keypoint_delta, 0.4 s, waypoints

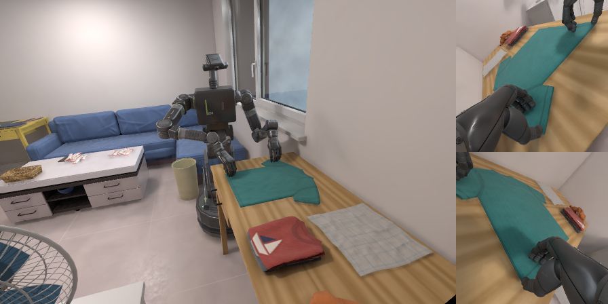R -33 580 1072, 0 100 0, 68 0 -73, 39, tips 15 20 124, 21 74 125, 4 74 125, -12 75 122, -28 77 109. L 243 580 1222, 0 100 0, 3 0 100, 40, tips 15 -19 125, 21 -74 125, 4 -74 125, -12 -75 122, -28 -77 109. Base. Camera 1362, -3 39 92, 100 7 0

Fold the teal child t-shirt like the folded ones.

R499506500498500504504500497t500500500i500500500m500499499r500500500l500500500 L500506500501500505501500496t500500500i500500500m500501500r500500500l500500500 B500500500
